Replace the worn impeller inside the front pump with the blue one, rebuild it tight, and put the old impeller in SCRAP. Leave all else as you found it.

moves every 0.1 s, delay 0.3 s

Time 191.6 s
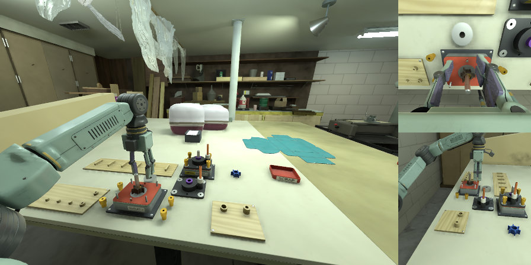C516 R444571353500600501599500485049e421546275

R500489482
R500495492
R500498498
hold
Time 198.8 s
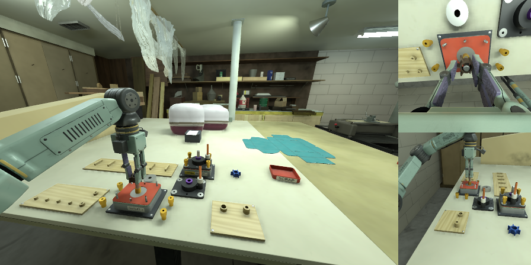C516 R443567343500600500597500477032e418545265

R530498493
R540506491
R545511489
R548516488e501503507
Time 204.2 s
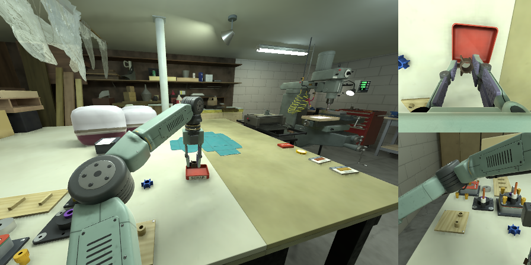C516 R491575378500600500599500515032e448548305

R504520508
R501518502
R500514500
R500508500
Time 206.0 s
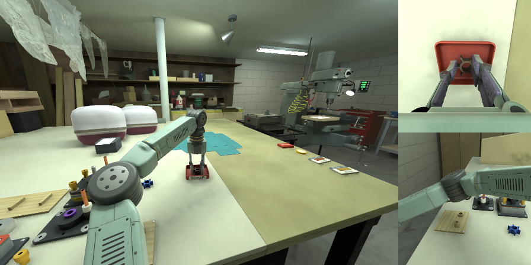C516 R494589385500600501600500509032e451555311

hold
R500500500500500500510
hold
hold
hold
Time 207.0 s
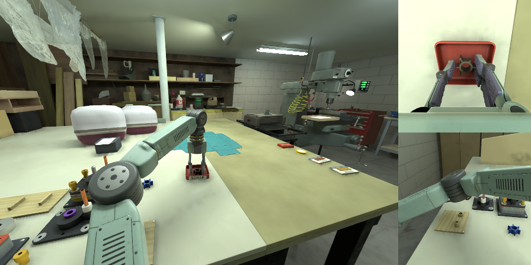C516 R494589385500600500600500509042e451555311

R494475497500500500509
R483483494499499500500
R472491489500497500500
R463496485500496500500
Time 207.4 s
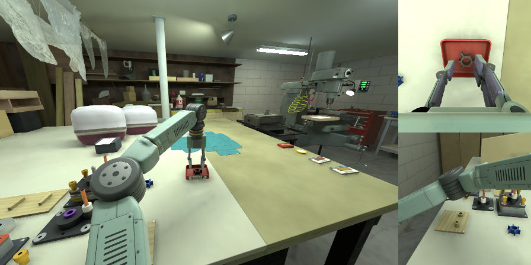C516 R494581385500600500600500509042e453552310

R458498483500496500500
R456498482500496500500
R456498482499496500500
R455499481499496500500
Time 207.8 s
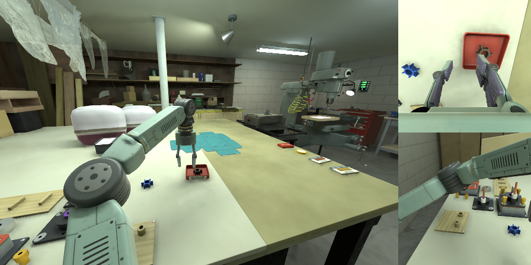C516 R480577379500600500599500513051e446550305

R456499482500496500500
R457499482500496500500
R460498483499496500500
R470499488499497500500
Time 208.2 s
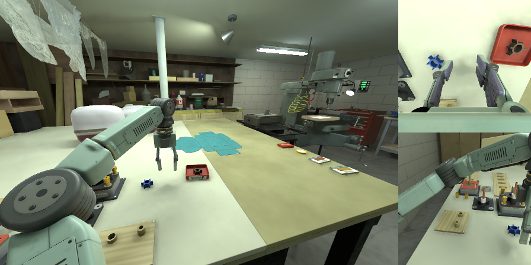C516 R461576371500600500598500519051e433550294

R480500492
R491500496500499501500
hold
hold
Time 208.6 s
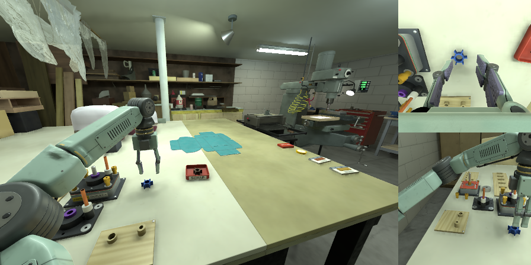C516 R446576365501600500597499524051e425550285

hold
R500500500
hold
hold
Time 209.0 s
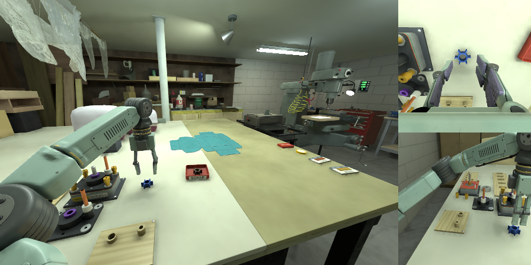C516 R444576364500600500597500525051e424550283

R497506499500499500496
R495513499
R494518499500499500500
R494518498500498500500
R496517498
R499515500
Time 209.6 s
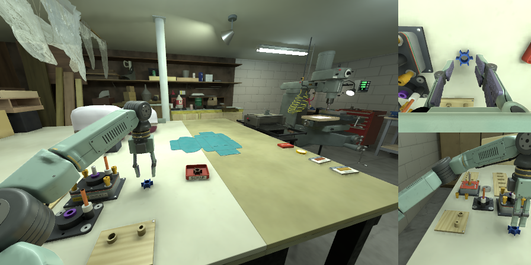C516 R443579364500600500597500526047e423551283

R500513500
R500511500
R500506500
hold
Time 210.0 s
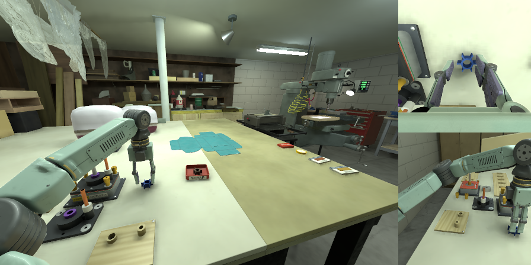C516 R441586364500600500596500528047e420554281

hold
R500500500500500500481
hold
hold
hold
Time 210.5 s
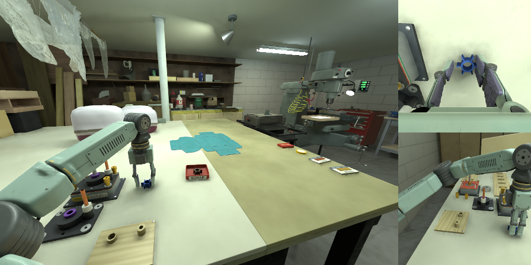C516 R441589363500600500596500528047e419556281

hold
hold
hold
R500500500500500500490
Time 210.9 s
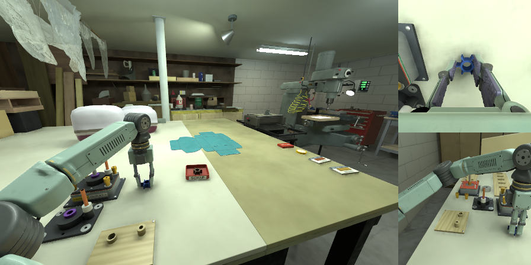C516 R441589363500600500596500528035e419556281

hold
hold
hold
hold
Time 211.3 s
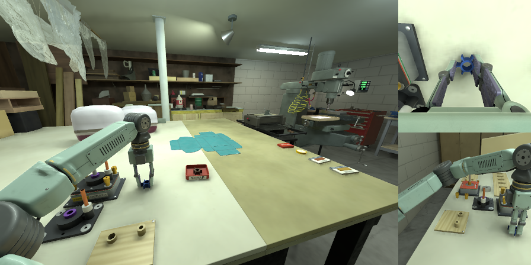C516 R441589363500600500596500528035e419556281

R500491500
R500482500
R501476497
R502476492
R505482482500501500500
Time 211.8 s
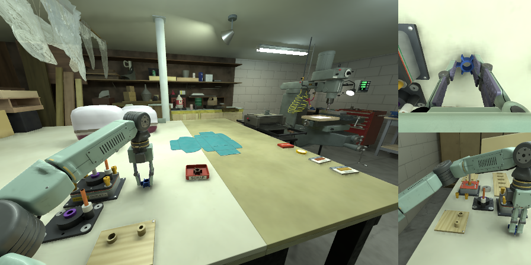C516 R441586363500600500596500528035e419555281

R507490470499502500500
R510495461499502500500e486500472
R512497456499502499500
R512497454499502499500
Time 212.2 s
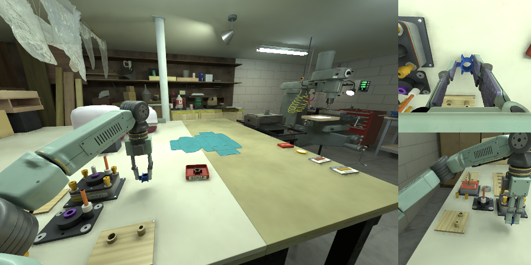C516 R443577358500600500596500527035e421551278

R512497453499502499500
R512498454499502499500
R511498457499502500500
R509499467499502500500
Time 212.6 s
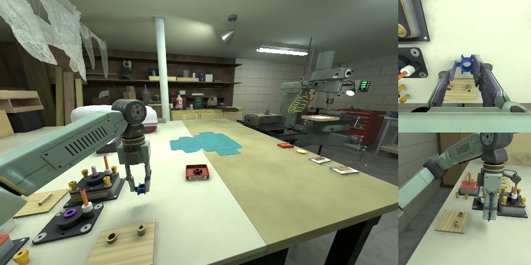C516 R448576338499600501597501523035e414550264

R506499478
R503500489
hold
hold
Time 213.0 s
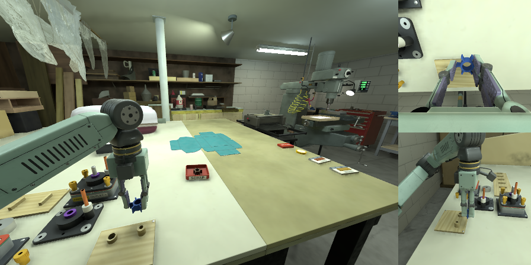C516 R452575322499600500598501521035e411550251

hold
B500500501
B500503508
B499509522
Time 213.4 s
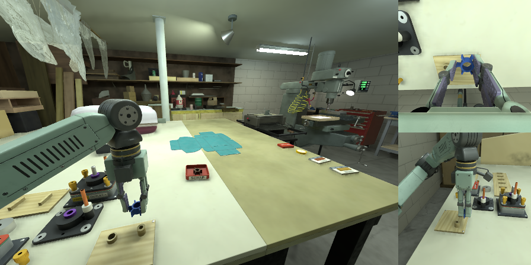C516 R453575320500600500598500521035e411551249

B498516538
B497521551
B496525560
B495527565
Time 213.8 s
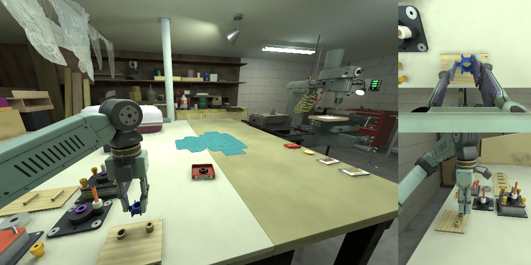C516 R453575320499600499598501521035e412550251

B495527565
B496525561
B497522555
B497517543
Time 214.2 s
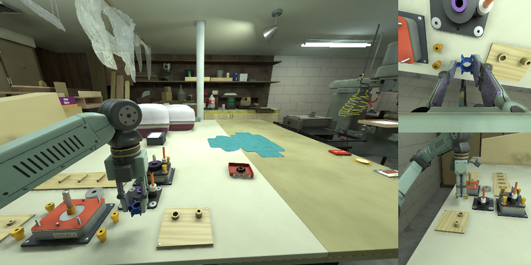C516 R453575320500600500598500521035e414551252

B498511529
B499505513
hold
hold
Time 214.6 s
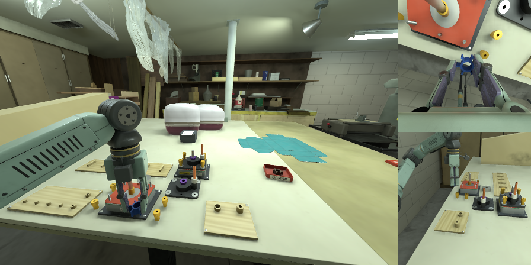C516 R453575320500600500598500521035e412551251

hold
hold
R496493506
R492484513
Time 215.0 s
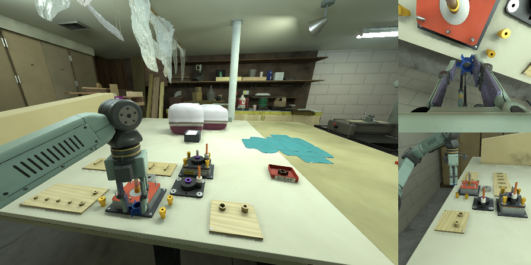C516 R453575320499600500598501521035e411550249

R488474522
R485468527
R487473523e515481514
R491481515e514481505
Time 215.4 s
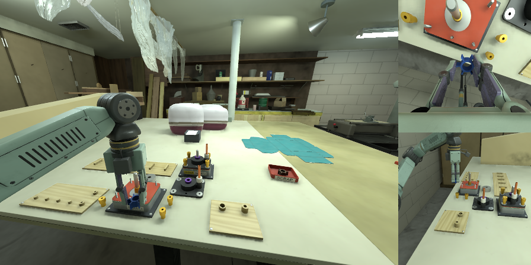C516 R450570324500600499598500521035e412549251

R495490507
hold
hold
hold
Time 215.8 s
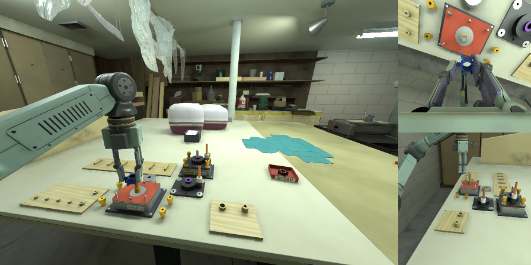C516 R445560333500600499598500521035e418541258

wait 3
R497500510e500497507
R494500519
R492502524
R492504524
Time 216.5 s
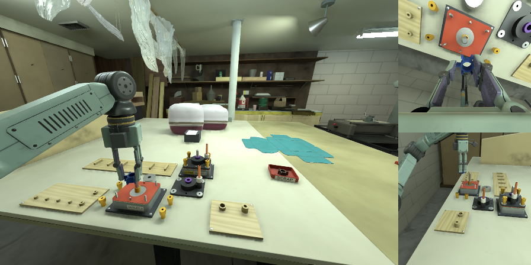C516 R445560333500600500598501521035e418541258

R495510515
R498518505
R499523501
R499523500
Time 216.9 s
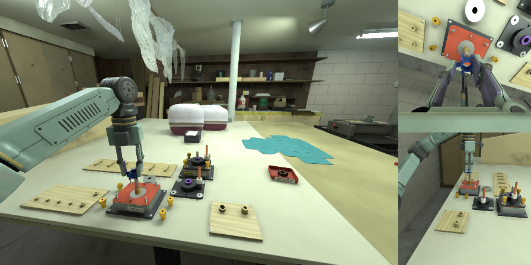C516 R442562342500600499598500521035e420542266

R500518500
R500512499
R500509500
R500507500
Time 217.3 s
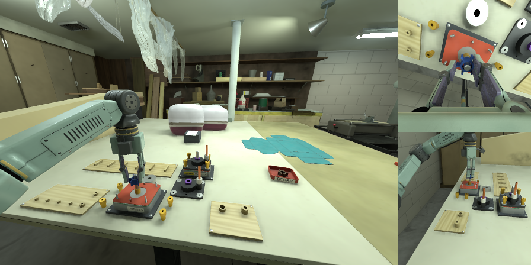C516 R441571344499600500598501521035e417546265

R500504500
hold
hold
hold
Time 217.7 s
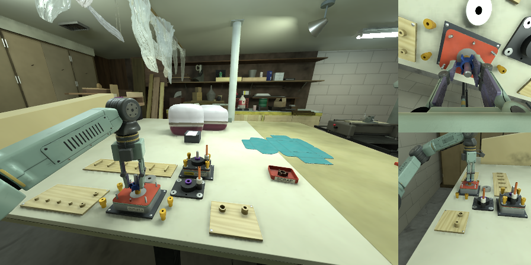C516 R441575344500600500598501521035e416548264

R501500500
hold
hold
hold
R500500501
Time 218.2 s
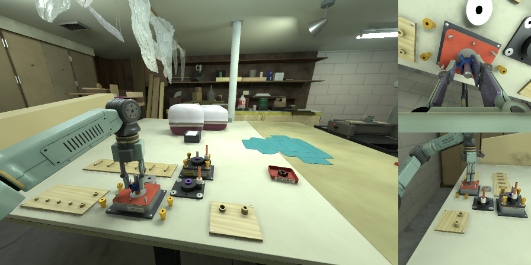C516 R442576344500600500598500521035e416548264

hold
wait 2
R500502500
R500504500
R500505500
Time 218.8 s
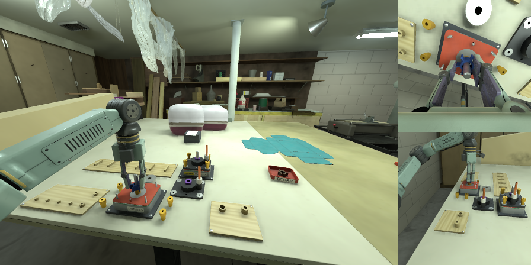C516 R442576344500600500598500521035e416548264

R500506500
hold
R500507500
hold
hold
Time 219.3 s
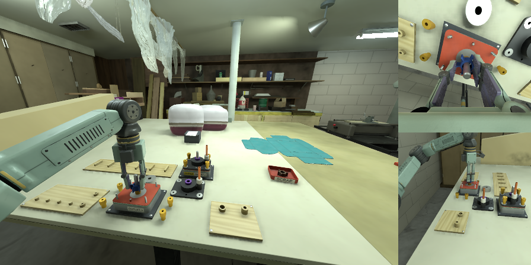C516 R442576344499600500598501521035e415548264

R500505500
R500503500
R499501499
R499500499
R499499499
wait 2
